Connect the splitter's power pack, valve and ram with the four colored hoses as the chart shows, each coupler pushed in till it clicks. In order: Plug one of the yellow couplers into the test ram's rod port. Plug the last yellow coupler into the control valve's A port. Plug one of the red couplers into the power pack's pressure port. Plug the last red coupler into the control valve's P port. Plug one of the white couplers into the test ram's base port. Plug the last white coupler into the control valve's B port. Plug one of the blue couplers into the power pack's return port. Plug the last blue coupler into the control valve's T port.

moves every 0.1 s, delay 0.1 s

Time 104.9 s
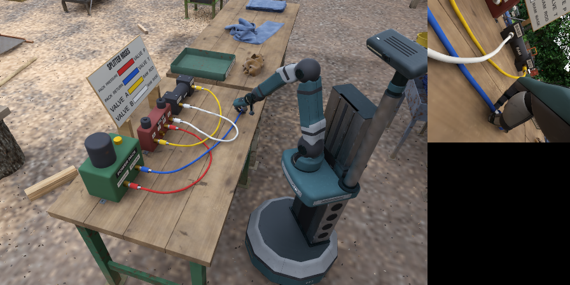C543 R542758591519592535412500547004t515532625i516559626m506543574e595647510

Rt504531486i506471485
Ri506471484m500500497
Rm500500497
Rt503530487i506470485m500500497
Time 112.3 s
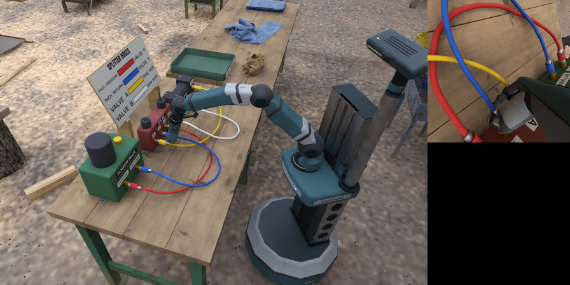C543 R450747526479573565474560424014t516526624i519566626m506543569e549669499

R505488492500499500500t499491500i494514499m500500503
R508481488t500498500i495509499
R511474486500498500500i496507499
R520468487i499501500
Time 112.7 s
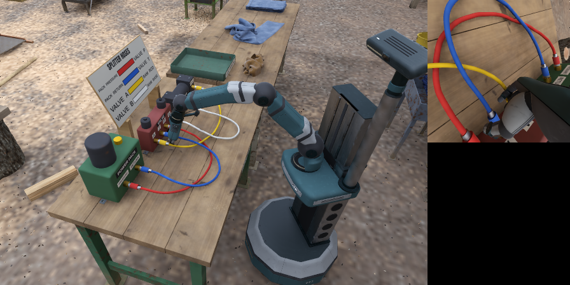C543 R453740522478573564475560424035t515514624i513584625m506543574e553665497

R531463488500499499500i502496500
R542459486500499500500
R547461485500498500500i502496500
R547466485
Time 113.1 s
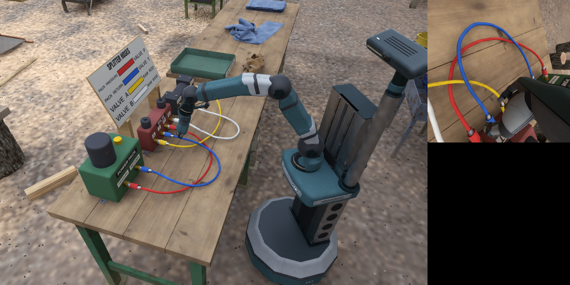C543 R465727517476573564477560423033t515514624i514581625m506543574e565656494

R542470486500499499500
R532477490500499499500
R522485493
R511493497
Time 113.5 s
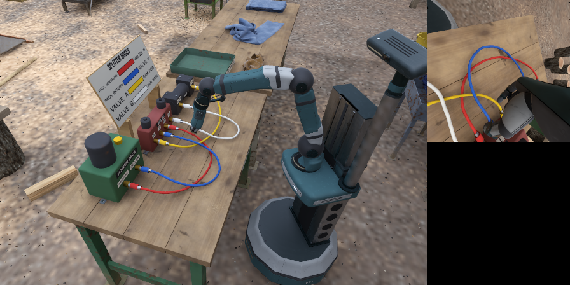C543 R481715512475573563478560423033t515514624i515580625m506543574e583647491

R503497499500500499500
R500500500
hold
hold
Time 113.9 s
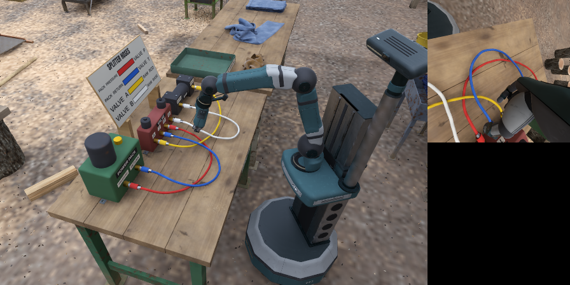C543 R483714512475573563479560423033t515514624i515580625m506543574e586646490

hold
hold
hold
hold
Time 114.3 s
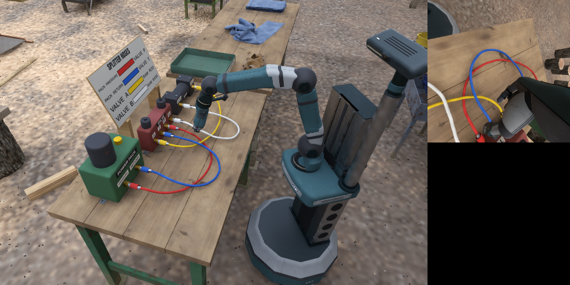C543 R483714512475573563479560423033t515514624i515580625m506543574e586646490

hold
hold
hold
hold
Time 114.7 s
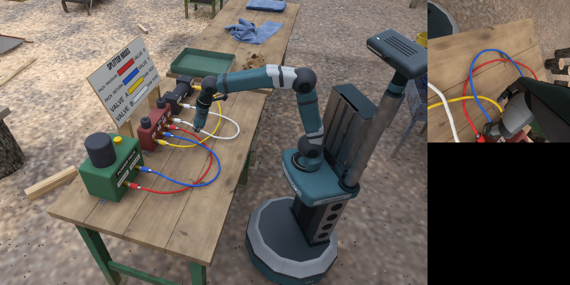C543 R483714512475573563479560423033t515514624i515580625m506543574e586646490

done
